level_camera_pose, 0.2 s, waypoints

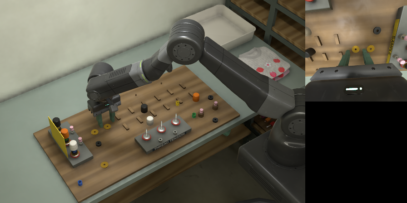R -174 1266 1179, 0 100 0, -83 0 -56, 39. Base. Camera 2091, 0 70 71, 100 0 0
R456817545500600500417500444039 B500500500

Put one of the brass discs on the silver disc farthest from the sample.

R457820544
